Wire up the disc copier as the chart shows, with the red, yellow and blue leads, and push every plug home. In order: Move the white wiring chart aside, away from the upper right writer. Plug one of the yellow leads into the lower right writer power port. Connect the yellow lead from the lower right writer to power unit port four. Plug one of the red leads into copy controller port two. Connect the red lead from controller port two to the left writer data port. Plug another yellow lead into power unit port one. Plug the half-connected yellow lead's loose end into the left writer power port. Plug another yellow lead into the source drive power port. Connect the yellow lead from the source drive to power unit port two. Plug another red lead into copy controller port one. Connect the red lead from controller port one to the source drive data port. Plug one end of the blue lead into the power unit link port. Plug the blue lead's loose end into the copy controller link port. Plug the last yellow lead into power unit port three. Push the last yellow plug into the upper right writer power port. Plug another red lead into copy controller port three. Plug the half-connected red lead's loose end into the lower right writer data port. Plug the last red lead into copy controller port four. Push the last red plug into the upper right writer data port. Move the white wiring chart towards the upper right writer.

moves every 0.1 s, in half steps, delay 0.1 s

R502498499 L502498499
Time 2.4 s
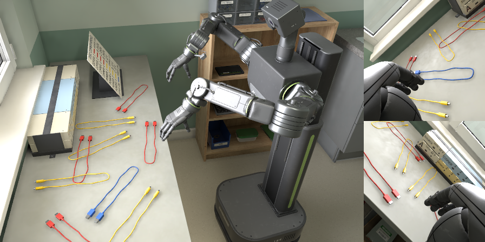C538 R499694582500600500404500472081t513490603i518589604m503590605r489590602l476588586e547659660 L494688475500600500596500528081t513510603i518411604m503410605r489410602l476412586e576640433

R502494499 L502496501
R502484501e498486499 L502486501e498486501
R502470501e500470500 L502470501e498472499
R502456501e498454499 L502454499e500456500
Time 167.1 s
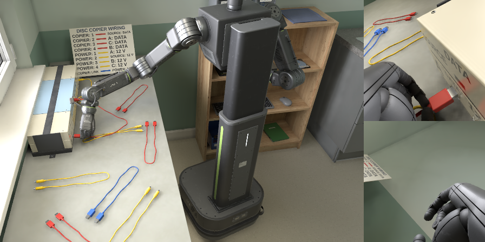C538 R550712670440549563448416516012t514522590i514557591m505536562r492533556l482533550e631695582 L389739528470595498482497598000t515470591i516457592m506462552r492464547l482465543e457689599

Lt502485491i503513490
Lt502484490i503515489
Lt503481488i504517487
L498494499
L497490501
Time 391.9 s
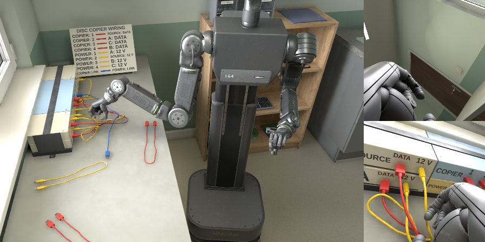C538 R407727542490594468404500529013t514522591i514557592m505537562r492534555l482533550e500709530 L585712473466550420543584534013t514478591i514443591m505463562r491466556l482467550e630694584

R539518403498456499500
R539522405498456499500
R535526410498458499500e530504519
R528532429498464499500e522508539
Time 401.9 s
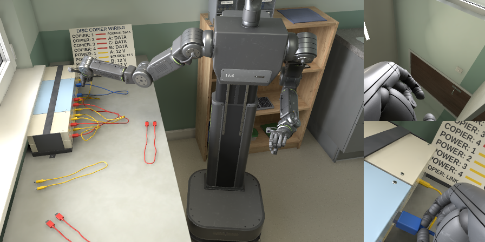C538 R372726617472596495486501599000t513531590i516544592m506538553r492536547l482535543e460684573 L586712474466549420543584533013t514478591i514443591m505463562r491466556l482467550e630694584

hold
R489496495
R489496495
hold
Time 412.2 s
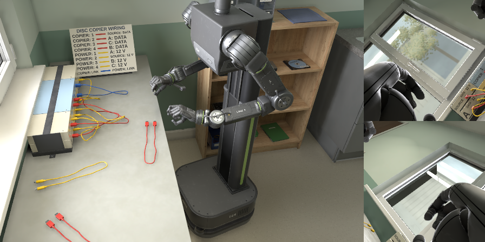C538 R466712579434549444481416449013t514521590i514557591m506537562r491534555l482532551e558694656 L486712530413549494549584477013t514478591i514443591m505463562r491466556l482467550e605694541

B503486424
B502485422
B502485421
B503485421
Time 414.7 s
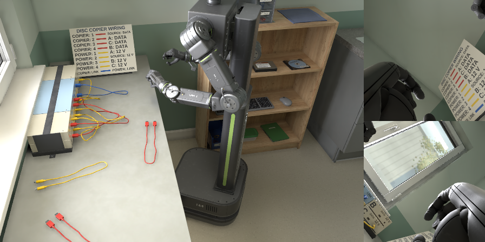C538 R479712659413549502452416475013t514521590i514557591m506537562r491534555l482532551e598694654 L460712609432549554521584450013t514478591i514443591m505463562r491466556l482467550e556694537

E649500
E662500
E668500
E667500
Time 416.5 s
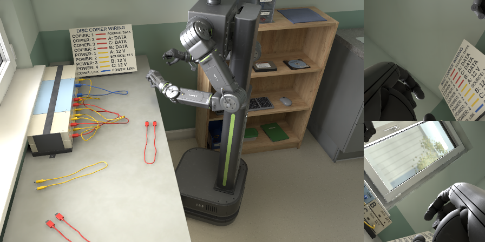C538 R479712659413549502452416475013t514521590i514557591m506537562r491534555l482532551e598694654 L460712609432549554521584450013t514478591i514443591m505463562r491466556l482467550e556694537

L449506471496482500500
L395508433492462499500
L339504383492438499500
L296492325494414498500
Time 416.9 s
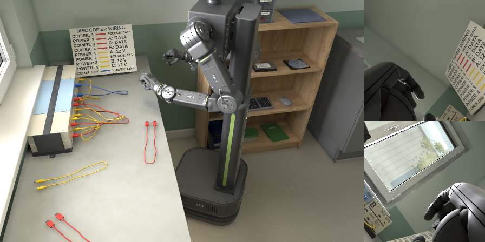C538 R479712659413549502452416475013t514521590i514557591m506537562r491534555l482532551e598694654 L448714601425551542529582451013t514478591i514443591m505463562r491466556l482467550e553697539

L279472263501392496500
L292450208517372495500e376556552
L337438167536358494500e361548564
L402444155558350494500e351536575
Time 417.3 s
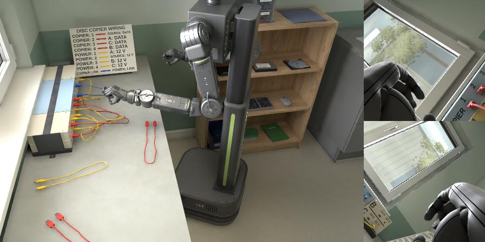C538 R478712659413549502452416475013t514521590i514557591m506537562r491534555l482532551e598694654 L409708555416553489554582484013t514478591i514443591m505463562r491466556l482467550e535706543

L473472175577350492500e343520579
L533512226594358494500e344506581
L568552299602372495500e352490578
L580578376604392496500e364478569
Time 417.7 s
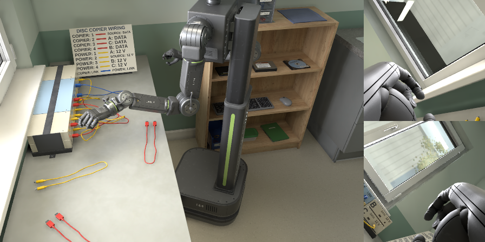C538 R478712659413549502452416475013t514521590i514557591m506537562r491534555l482532551e598694654 L405706497447573457535565568013t514478591i514443591m505463562r491466556l482467550e508711554

L572586443598412496500e383468557
L555578488585434495500e405468544
L536560511565454496500
L520536516542472496500
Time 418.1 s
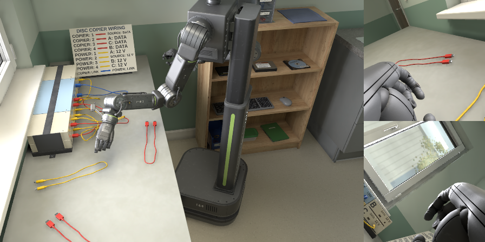C538 R478712659413549502452416475013t514521590i514557591m506537562r491534555l482532551e598694654 L417721487464592485491513599013t514478591i514443591m505463562r491466556l482467550e487707565

L508516512
hold
L504500501
hold
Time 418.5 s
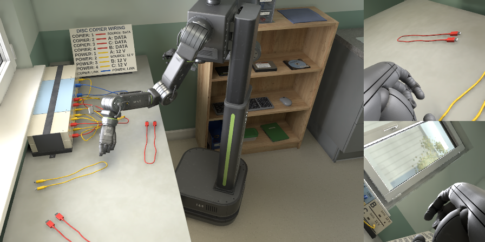C538 R478712659413549502452416475013t514521590i514557591m506537562r491534555l482532551e598694654 L418725490466594494483500599013t514478591i514443591m505463562r491466556l482467550e482704567

hold
hold
hold
L502496501
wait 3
L496518499t500497500i500503500
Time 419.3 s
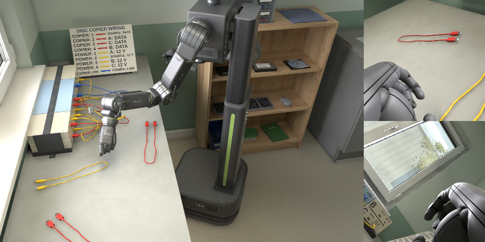C538 R478712659413549502452416475013t514521590i514557591m506537562r491534555l482532551e598694654 L419725490467594494483500599013t514478591i514443591m505463562r491466556l482467550e482704567

L489538494t501496500i501505500
L482558491
L478566490t500497500i500504500
L480566491i500503500
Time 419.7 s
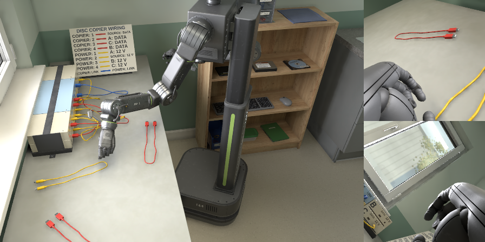C538 R478712659413549502452416475013t514521590i514557591m506537562r491534555l482532551e598694654 L417731489467594494483500599007t515475591i515447592m505463562r491466556l482467550e482704566

L486558493499498502500t500498500
L492544497t500501500i500501500
L498532499t500498498i501505498m500500499r500500499l500500499
L500522500t500499500i500501500m500500501r501500500
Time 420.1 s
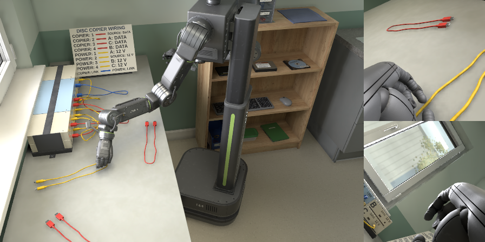C538 R478712659413549502452416475013t514521590i514557591m506537562r491534555l482532551e598694654 L413742487466594494482500598004t515473591i515449592m505463562r491466556l482467550e481704563

L504516500t500497499i500503499m500500499r500500499
L515510501t500499501i500498501m500500501r500500501
L529506502l500500501
L542500503
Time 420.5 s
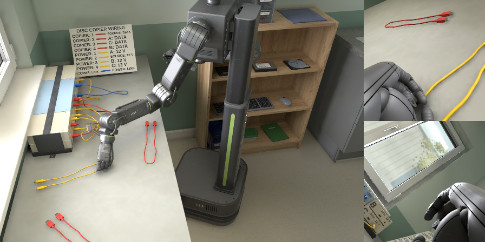C538 R478712659413549502452416475013t514521590i514557591m506537562r491534555l482532551e598694654 L414746487466594494482500598001t515471590i515452591m505464562r492466555l482467550e482705563

L552500502t500503500i499496500
L563500502t499507500i498491500r500500499e550518508
L570500500i498491500e570522496
L575498500i499493500e588524481
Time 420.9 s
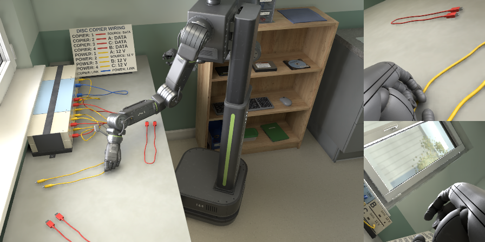C538 R478712659413549502452416475013t514521590i514557591m506537562r491534555l482532551e598694654 L423746487466594494482500598006t514474591i515447591m505464563r492466556l482467550e489707566

L578500501t500502500e597520474
L580500504i499500500e603516470
L580500502t500499500i500501500e604508466
L576500502t501496499i501504499m500500499l501500499e604502462
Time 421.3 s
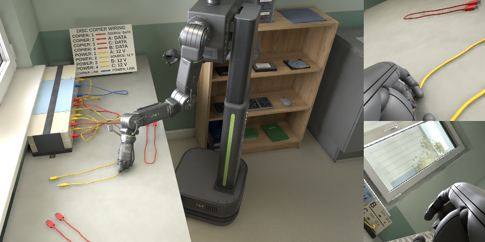C538 R478712659413549502452416475013t514521590i514557591m506537562r491534555l482532551e598694654 L437746488466594493482501598013t514478590i514440591m505464563r492466555l482467550e506711562

L572500501t501493498i501506498m500500497r500500497l501500498e598494459
L563500502t501492497i501507497e588488464
L555498501t500495499i500504499m500500497l501500498e574486468
L540498500t499507502i499496502m500500502r500500502l500500501e554486475
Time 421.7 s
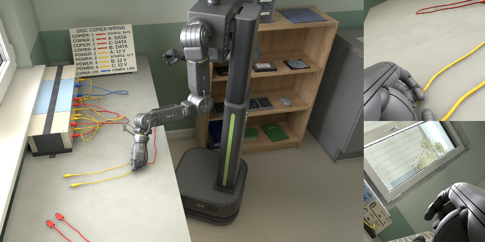C538 R478712659413549502452416475013t514521590i514557591m506537562r491534555l482532551e598694654 L450746488466594493482501598004t515472589i515446589m505464560r492466553l482467549e524711555

L525498501m500500502r500500502e537490480
L508492501
L494484500t500504501m500500501r500500501l500500501
L476466495t500502500
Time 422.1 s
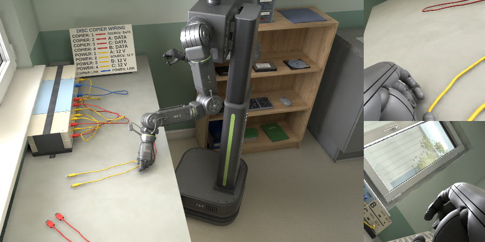C538 R479712659413549502452416475013t514521590i514557591m506537562r491534555l482532551e598694654 L455745488466594493482500598012t514477590i514443591m505464561r492466555l482467550e532709552

L462454492
L445454488t500499500
L430464483500498500500t500499500e421506477
L413472476
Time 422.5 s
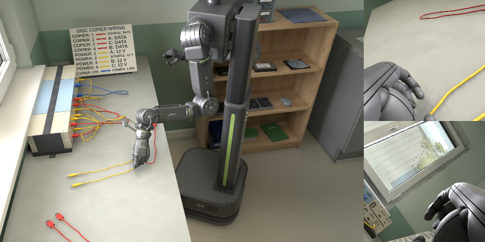C538 R479712659413549502452416475013t514521590i514557591m506537562r491534555l482532551e598694654 L449738487466594494482500598013t514479590i514442591m505464562r492466555l482467550e526709549

L402476472500496500500
L397480468500496500500
L397480466500496500500e379482487
L397482466500496500500e368476511
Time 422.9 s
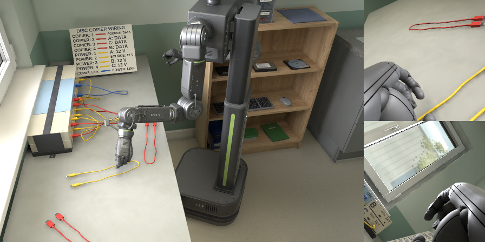C538 R478712659413549502452416475013t514521590i514557591m506537562r491534555l482532551e598694654 L432734482467594493480500598013t514478591i514442591m505464562r492466555l482467550e508709543

L398484469499496502500e363468524
L413486476e384464521
L432490483e412466514
L461492490498498499500e449476507
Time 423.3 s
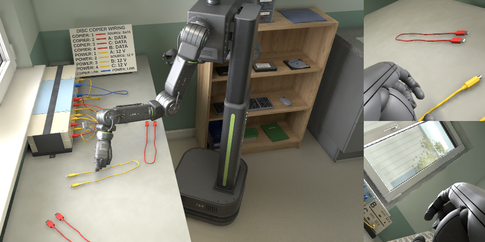C538 R478712659413549502452416475013t514521590i514557591m506537562r491534555l482532551e598694654 L414732475467594493478499597013t514478590i514442591m505464562r492466555l482467550e484704545

Le477488504
hold
L501498503499500502500
L501500503
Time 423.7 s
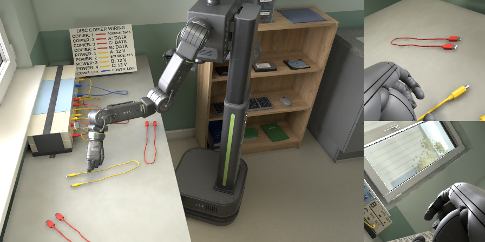C538 R478712659413549502452416475013t514521590i514557591m506537562r491534555l482532551e598694654 L409731474467594492477500597013t514478590i514442591m505464562r492466555l482467550e478700546

hold
L501502498
L488518481500496500500i500501500
L474536461500490500500
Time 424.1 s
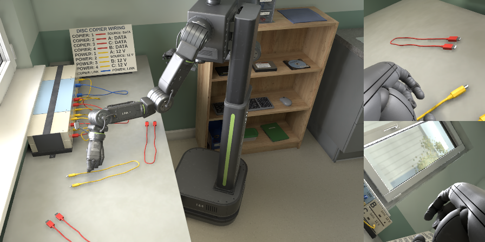C538 R478712659413549502452416475013t514521590i514557591m506537562r491534555l482532551e598694654 L408731474467594492477500597013t514478590i514442591m505464562r492466555l482467550e478701546

L464552448500488500500
L465556451500488500500
L478546466
L492534486499496502500
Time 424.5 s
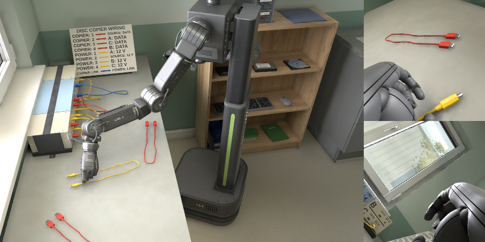C538 R478712659413549502452416475013t514521590i514557591m506537562r491534555l482532551e598694654 L403740466468594490471500596012t514478590i514443591m505464562r492466555l482467550e470693539

L501522498
L502514501t500498500i500503500
L502508501t500495500i500505500
L502504501
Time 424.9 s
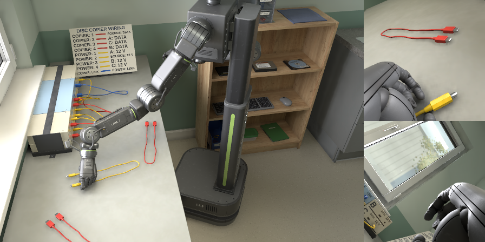C538 R478712659413549502452416475013t514521590i514557591m506537562r491534555l482532551e598694654 L401745464467594489469500595011t514478590i514444591m505464562r492466555l482467550e468691536

L502502501i500505500
Li500505500
Lt500499500i501505500
Lt500498500i501505500
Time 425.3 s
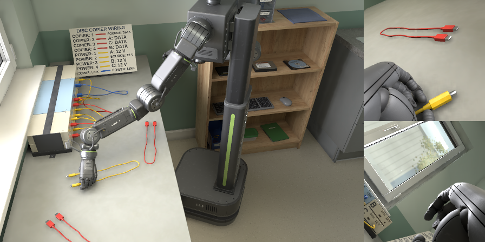C538 R478712659413549502452416475013t514521590i514557591m506537562r491534555l482532551e598694654 L401746464467594489469500595004t515473590i515450592m505464562r492466555l482467550e468690535

Lt500497500i501505500
Lt500497500i500505500
Lt500499500i500502500
Lt500494497i501506496m500500499r500500499l500500499
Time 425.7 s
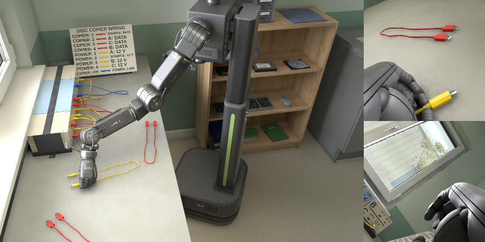C538 R478712659413549502452416475013t514521590i514557591m506537562r491534555l482532551e598694654 L401746464467594489469500595000t515471590i516455592m505464562r492466555l482467550e468690535

Lt502487493i503512491m500500498r500500498l500500498
Lt502482490i504516488m500500497r500500497l501500498
L501492503t502488493i503512492m500500497l501500498
L501484503t501493497i502507496m500500497r500500498l501500498
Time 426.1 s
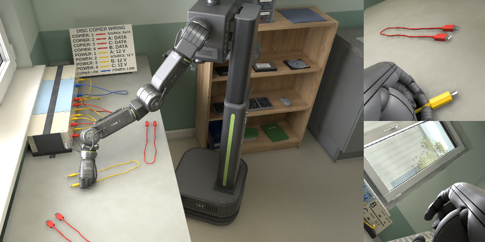C538 R478712659413549502452416475013t514521590i514557591m506537562r491534555l482532551e598694654 L401746464467594490469500595000t515469589i516457591m505464560r492466553l482467549e468690535

L502474501m500500497r500500498
L502468501r500500498l500500498
L502464501m500500497r500500498l500500498
L502462501
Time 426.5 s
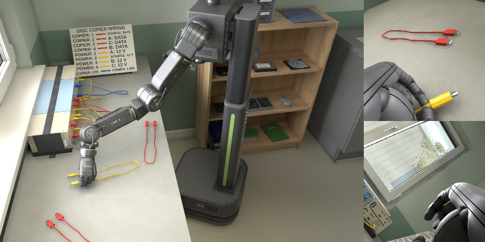C538 R478712659413549502452416475013t514521590i514557591m506537562r491534555l482532551e598694654 L401743464467594489469500595000t515470590i516456591m506464557r492466551l483467546e469691536

L502472501i502508495m500500498r500499498l500499498
hold
L502494501
Lm500499499r499499499l500499499
